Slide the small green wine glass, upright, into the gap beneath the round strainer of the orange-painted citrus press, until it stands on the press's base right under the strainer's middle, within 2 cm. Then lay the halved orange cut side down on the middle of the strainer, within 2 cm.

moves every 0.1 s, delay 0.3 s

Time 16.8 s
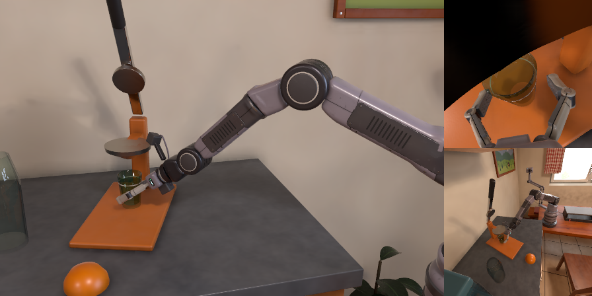C519 R446606475423556531537500593088

hold
R511499495
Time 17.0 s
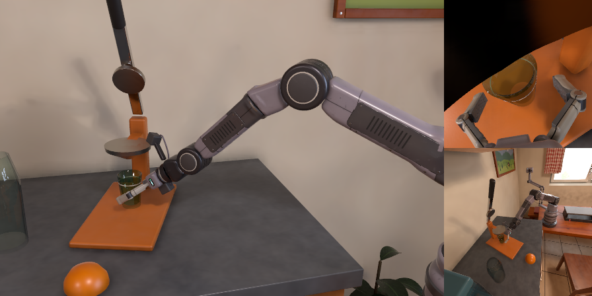C519 R447606475423556531537500593092

R522497489
R524496482500498499500
R520497475499497498500
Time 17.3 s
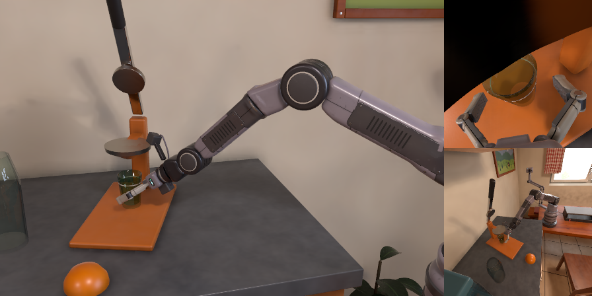C519 R447606475423556531537500593092

R510497464499495497500
R500497455498493496500
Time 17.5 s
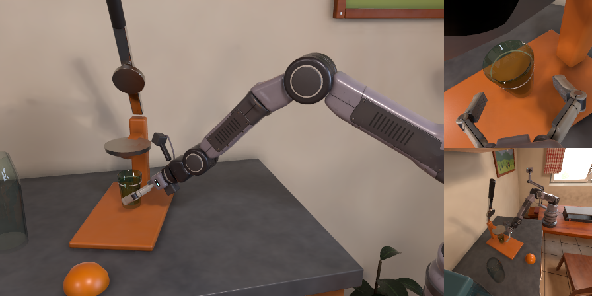C519 R452605472423556531537500593092

R494498450498491495500
R491497448498491495500
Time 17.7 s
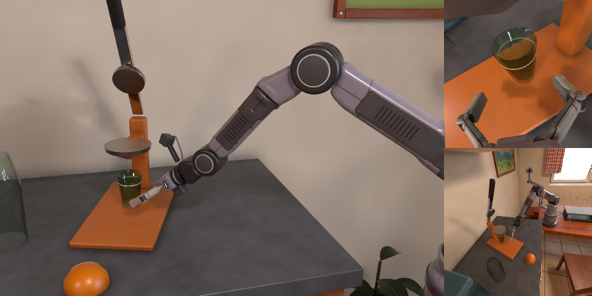C519 R456604466423558528535500594092

R491497448499491495500
R491497447499490495500
